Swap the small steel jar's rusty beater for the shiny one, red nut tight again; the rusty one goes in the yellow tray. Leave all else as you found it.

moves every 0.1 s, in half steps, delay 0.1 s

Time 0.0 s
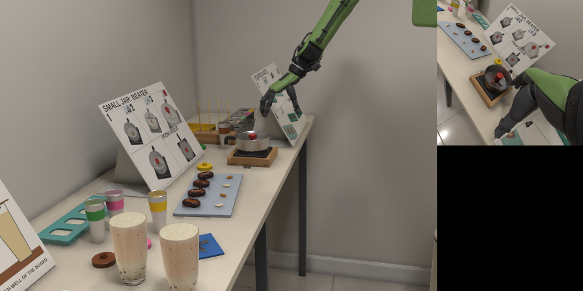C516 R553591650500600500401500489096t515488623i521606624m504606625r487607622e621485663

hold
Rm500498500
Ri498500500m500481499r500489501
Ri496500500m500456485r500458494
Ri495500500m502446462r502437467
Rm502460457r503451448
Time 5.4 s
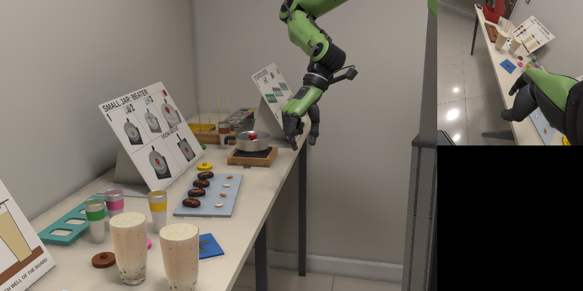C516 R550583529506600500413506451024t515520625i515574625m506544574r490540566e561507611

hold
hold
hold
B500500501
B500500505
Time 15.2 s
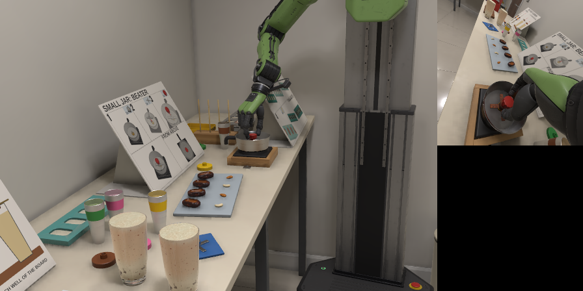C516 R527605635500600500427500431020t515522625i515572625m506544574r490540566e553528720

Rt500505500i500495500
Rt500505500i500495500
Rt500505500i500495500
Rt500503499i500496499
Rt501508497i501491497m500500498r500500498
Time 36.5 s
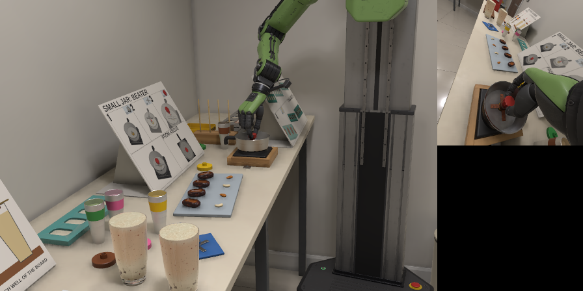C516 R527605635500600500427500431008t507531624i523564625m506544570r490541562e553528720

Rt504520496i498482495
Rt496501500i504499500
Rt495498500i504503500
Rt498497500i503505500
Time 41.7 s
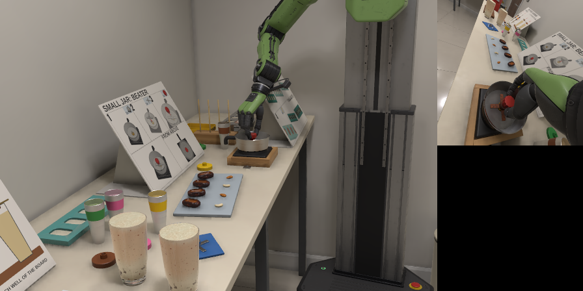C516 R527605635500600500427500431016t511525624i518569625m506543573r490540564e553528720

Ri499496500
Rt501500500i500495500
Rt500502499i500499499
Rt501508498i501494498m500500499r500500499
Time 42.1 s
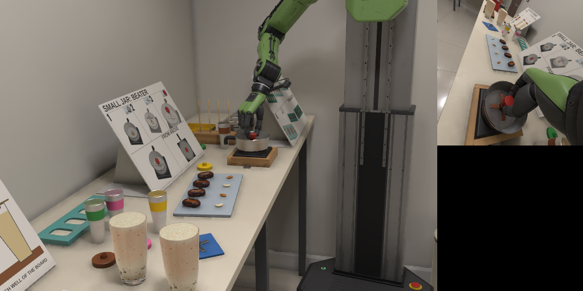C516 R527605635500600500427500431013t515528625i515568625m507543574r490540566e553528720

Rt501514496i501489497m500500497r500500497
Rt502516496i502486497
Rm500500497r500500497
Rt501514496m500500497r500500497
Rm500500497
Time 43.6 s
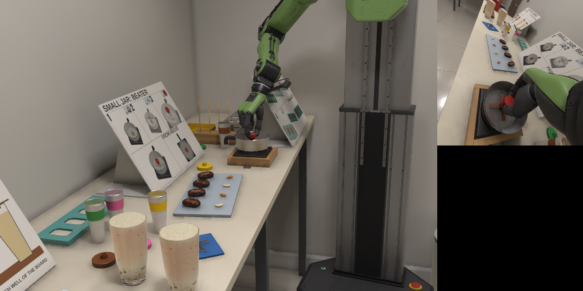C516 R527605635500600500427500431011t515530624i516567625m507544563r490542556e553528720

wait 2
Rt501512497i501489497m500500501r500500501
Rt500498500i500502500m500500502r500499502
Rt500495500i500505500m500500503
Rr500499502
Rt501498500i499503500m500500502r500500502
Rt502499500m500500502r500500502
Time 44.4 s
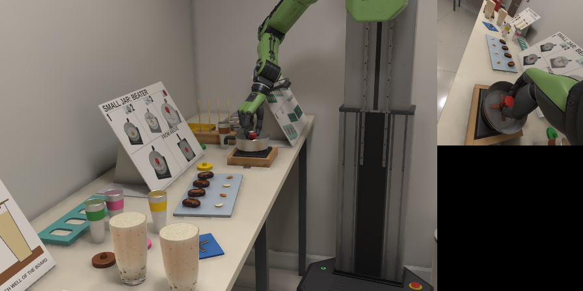C516 R527605635500600500427500431018t515525624i515572625m507544566r490541559e553528720

Ri499500500r500500502
Rt501505499i500495499m500500502
Rt500512498i501487498
Rt500518496i502482496r500500501
Rt497516496i503483496
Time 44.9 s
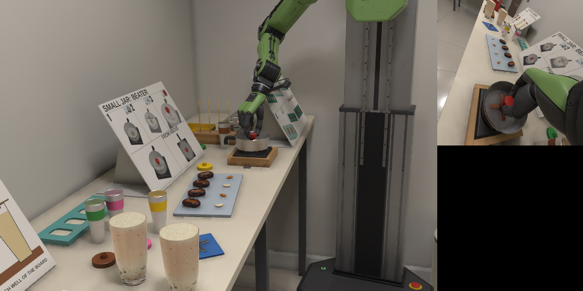C516 R527605635500600500427500431012t516529624i515567625m507544569r490541561e553528720

Rt497516496m500500501
Rt497516496i504483496
Rt497517495i504483495
Rt497519495i505483495
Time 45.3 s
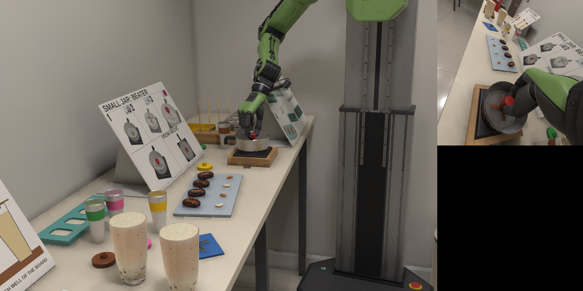C516 R527605635500600500427500431011t513530624i517566625m507544570r490541561e553528720

Rt498520496i504482495
Rt499521496
Rt501521496i500482495r500500501
Rt504521497
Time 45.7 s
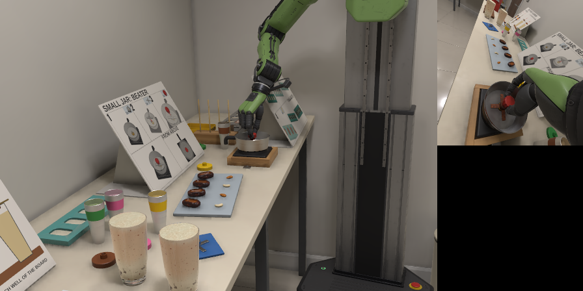C516 R527604635500600500427500431006t505532625i525563625m507544570r490541561e553528720

Rt496504500i504498500
Rt496501500i505502500
Rt496499499i505503500
Rt500497500i501505500
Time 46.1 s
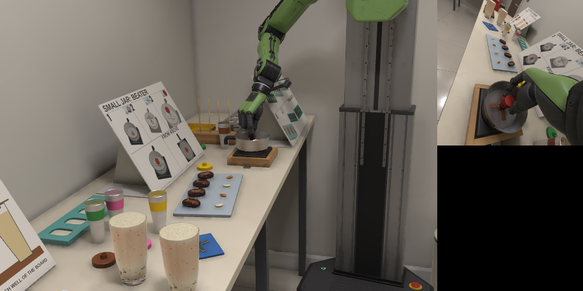C516 R527605635500600500427500431004t498534625i531561625m507544570r490541562e553528720

Rt507493500i494507500
Rt514491500i487508500
Rt516493500i484506500
Rt511499499i489500499
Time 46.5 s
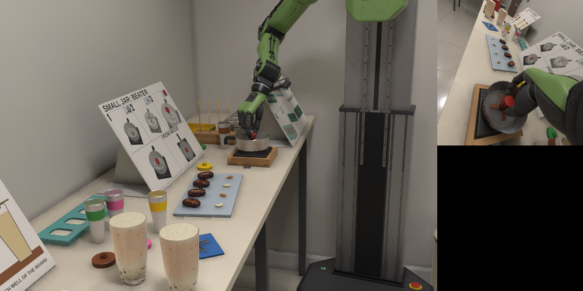C516 R527605635500600500427500431016t511526625i520571625m507544570r490541562e553528720

Rt506508498i496492498m500500501
Rt502516496i501484497
Rt501518496i502483497
Rt497516496
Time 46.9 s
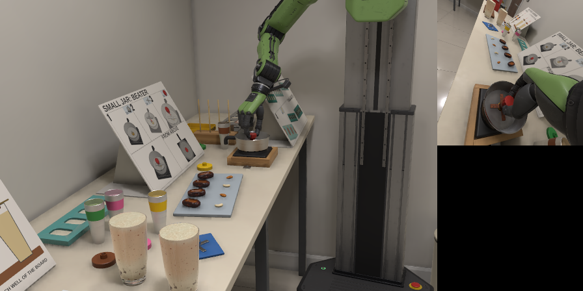C516 R527605635500600500427500431011t516529624i515567625m507544570r490541562e553528720

Rt497516496i504483496
Rt497517495i505483495
Rt497519495
Rt498520495i503483494
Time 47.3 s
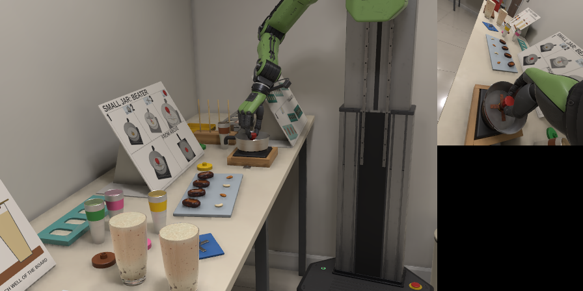C516 R527605635500600500427500431011t511529624i519566625m507544571r490541562e553528720

Rt500521496i503483495
Rt501521496i502483495
Rt503521497i500483495
Rt505520497i498483495
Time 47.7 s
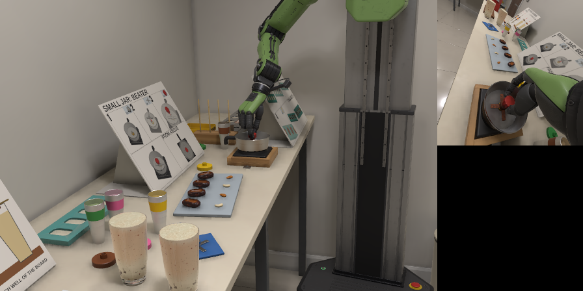C516 R527604635500600500427500431005t503533624i526562625m507544571r490541562e553528720

Rt496502500i504500500
Rt496499499i505503500
Rt498497500i503505500
Rt503494500i497507500
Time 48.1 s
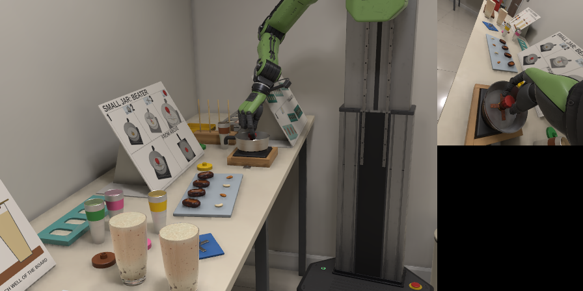C516 R527605635500600500427500431003t498535624i532561625m507544571r490541562e553528720

Rt511492500i489509500
Rt516492500i484508500
Rt514496499i487503500
Rt508504499i493495500
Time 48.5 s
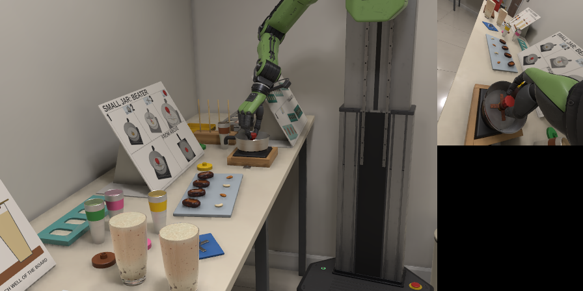C516 R527605635500600500427500431017t511526625i519571625m507544571r490541562e553528720

Rt503513497i499486498
Rt501518496i502482496
Rt498516496i503483495
Rt497516496
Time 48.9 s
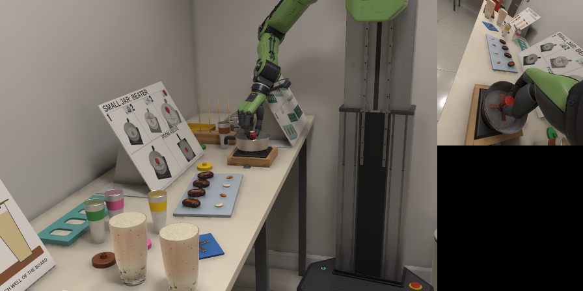C516 R527605635500600500427500431011t516530624i515567625m507544570r490541562e553528720

Rt497517495i504483495
Rt497518496i504483495
Rt497519496i504482495
Rt498520496i504482495
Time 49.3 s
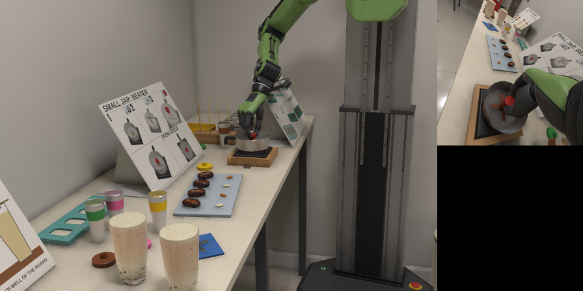C516 R527605635500600500427500431010t511530625i519566625m507544571r490541562e553528720

Rt500521496i503481495
Rt502521496
Ri498482494
Rt497503500i503498500
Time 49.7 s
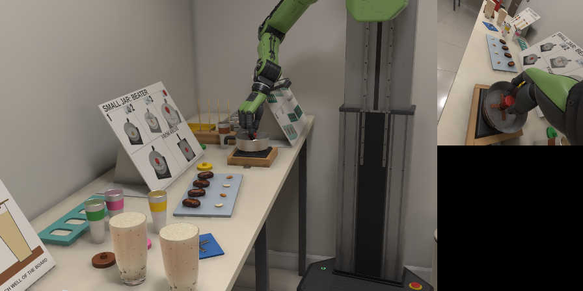C516 R527604635500600500427500431004t502534625i527562626m507544571r490541562e553528720

Rt496500500i505501500
Rt496499500i504503500
Rt501496500i500505500
Rt508493500i493508500
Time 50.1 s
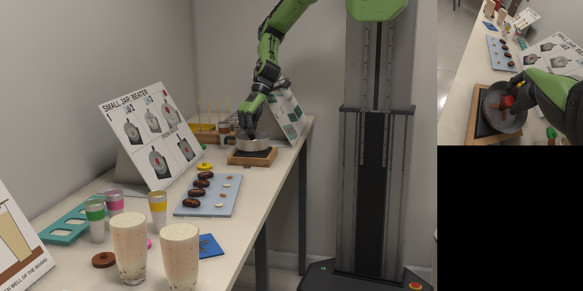C516 R527605635500600500427500431005t497534624i532563625m507544571r490541562e553528720

Rt515491500i486508500
Rt516493500i485506500
Rt511500499i491499499
Rt505510498i497490498
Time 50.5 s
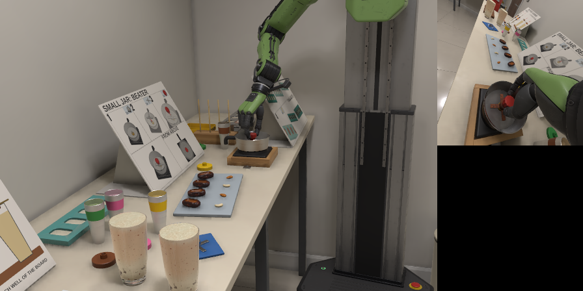C516 R527605635500600500427500431017t514525625i516572626m507544571r490541562e553528720

Rt501517496i501483497
Rt497517496i502483496
hold
Rt497517495i504483495
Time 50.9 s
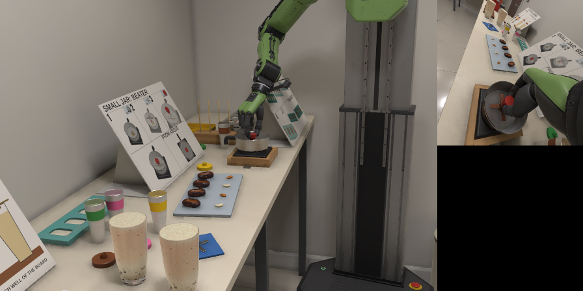C516 R527605635500600500427500431011t515529624i515567625m507544570r490541562e553528720

Rt497518495i505483495
Rt497519495i505483495
Rt498520496i504482495
Rt499521496i502482495
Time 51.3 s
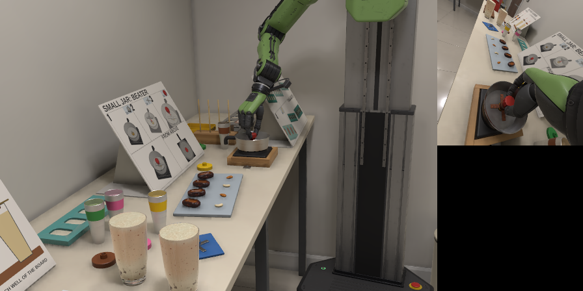C516 R527605635500600500427500431010t509530624i521565625m507544571r490541562e553528720

Rt502521496i501482495
Rt504521496i499483495
Rt497504500i503498500
Rt496501500i503501500
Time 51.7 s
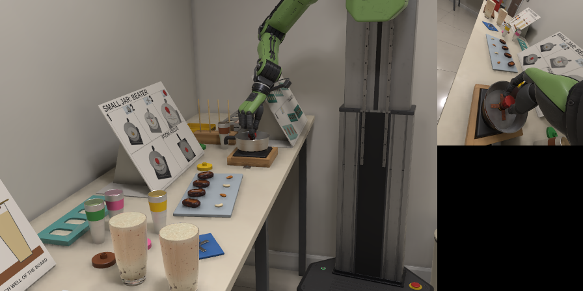C516 R527605635500600500427500431002t501535624i528560625m507544571r490541562e553528720

Rt496499500i505503500
Rt499498500i502504500
Rt505494500i496507500
Rt513492500i488509500
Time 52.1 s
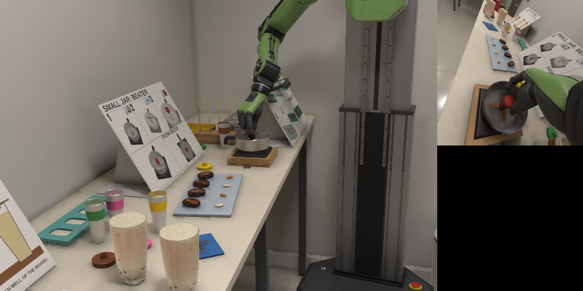C516 R527605635500600500427500431006t498533625i532564625m507544571r490541562e553528720

Rt516493500i484507500
Rt513497499i488502500
Rt507506498i495493499
Rt503514497i500485497
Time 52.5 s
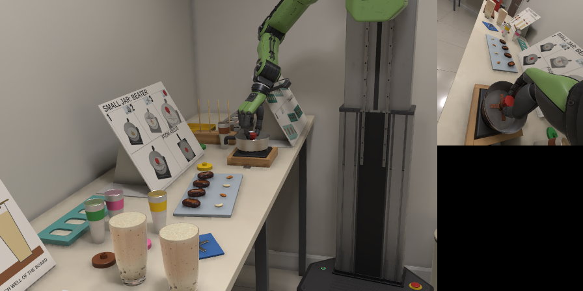C516 R527605635500600500427500431016t515527624i515571625m507544571r490541562e553528720

Rt501518496i502482496
Rt497516496
Rt497516495i503484495
Rt497517495i504483495
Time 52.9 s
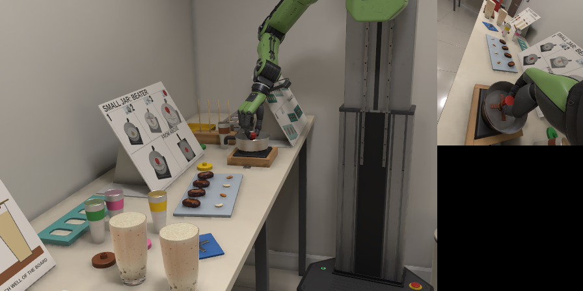C516 R527605635500600500427500431011t515530624i515567625m507544571r490541562e553528720

Rt497518495i505483494
Rt497519496i504483495
Rt498520496i503482495
Rt500521496i501482495
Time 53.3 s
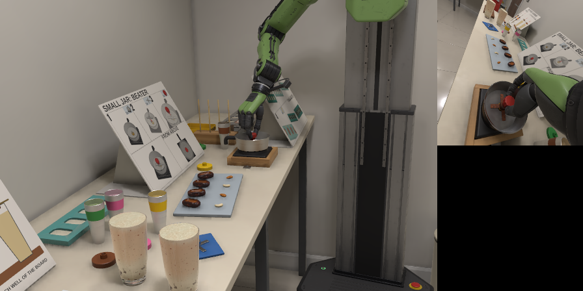C516 R527605635500600500427500431009t508531625i522565625m507544571r490541562e553528720

Rt502521496i500482495
Ri498483495
Rt497503500i504499500
Rt495500500i505502500
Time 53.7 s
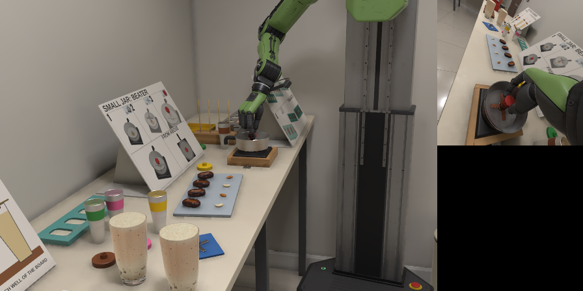C516 R527604635500600500427500431003t501535624i528560625m507544571r490541562e553528720

Rt496499500i504504500
Rt502496500i499506500
Rt510492500i491508500
Rt516492500i485508500
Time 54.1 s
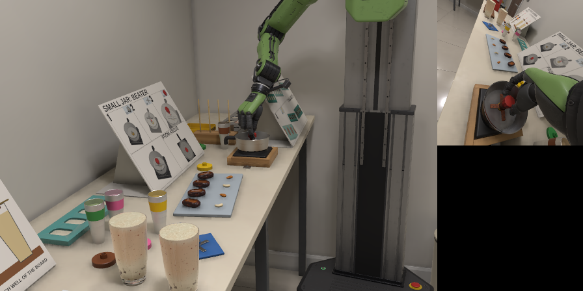C516 R527605635500600500427500431008t499532625i530565625m507544571r490541562e553528720

Rt515494500i485505500
Rt509502499i492497499
Rt504511497i499488498
Rt501518495i502482496
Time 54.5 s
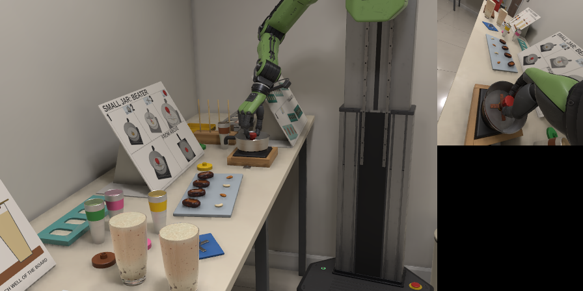C516 R527605635500600500427500431014t516528624i515569625m507544571r490541562e553528720

Rt497517496i502483496
Ri502484496
Rt497517495i504483495
Rt497518495
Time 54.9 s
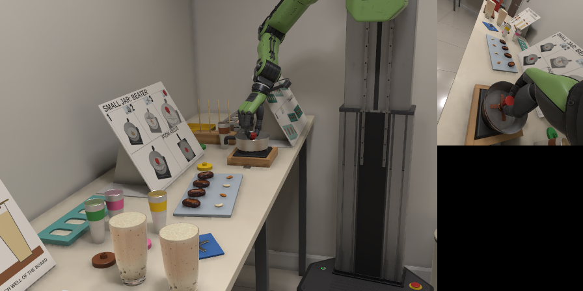C516 R527605635500600500427500431011t514530625i515567625m507544571r490541562e553528720

Rt498519495i505482495
Rt498520496i504482495
Rt499521496i503482495
Rt501521496i500482495
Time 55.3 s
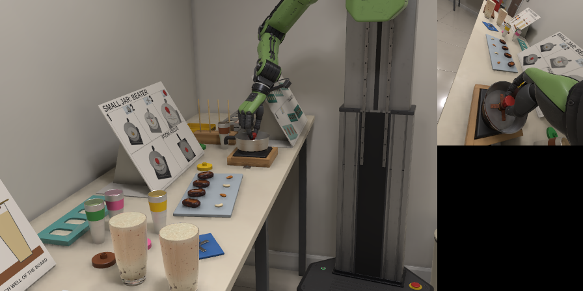C516 R527605635500600500427500431008t507531625i524564625m507544571r490541562e553528720

Rt504521497
Rt497504500i503498500
Rt496501500i505501500
Rt496499500i505502500
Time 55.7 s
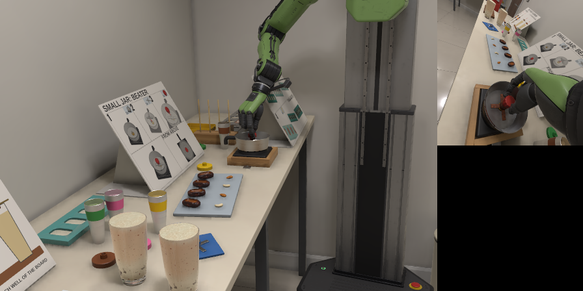C516 R527604635500600500427500431003t500534625i529561626m507544571r490541562e553528720

Rt499497500i501504500
Rt507493500i494508500
Rt514492500i487509500
Rt517493499i485506499
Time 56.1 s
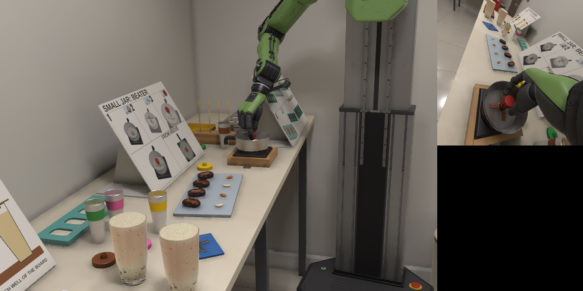C516 R527605635500600500427500431011t502530625i528567626m507544571r490541562e553528720

Rt512499499i490500499
Rt506508498i496491499
Rt502516497i501484498
Rt501518496i502483496
